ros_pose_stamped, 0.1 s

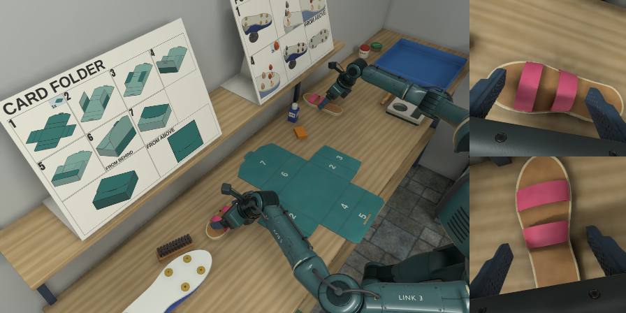R 501 -653 835, 41 -12 -91, -32 -95 -2, 87. L 688 43 848, 61 -19 -77, -30 -95 0, 94. Base. Camera 432 656 1760, 24 -66 -71, -94 -34 0
right_pose: {position: {x: 0.5015, y: -0.6530, z: 0.8350}, orientation: {x: 0.962, y: -0.162, z: 0.216, w: 0.028}}
right_gripper: {position: 0.0865}
left_pose: {position: {x: 0.6878, y: 0.0432, z: 0.8476}, orientation: {x: 0.930, y: -0.141, z: 0.335, w: 0.051}}
left_gripper: {position: 0.0937}
base: {forward: 0.0000, left: 0.0000, turn_left: 0.000}

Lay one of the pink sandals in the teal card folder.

right_pose: {position: {x: 0.5091, y: -0.6565, z: 0.8180}, orientation: {x: 0.962, y: -0.161, z: 0.218, w: 0.032}}
right_gripper: {position: 0.0465}
left_pose: {position: {x: 0.6986, y: 0.0397, z: 0.8326}, orientation: {x: 0.930, y: -0.141, z: 0.335, w: 0.051}}
left_gripper: {position: 0.0537}
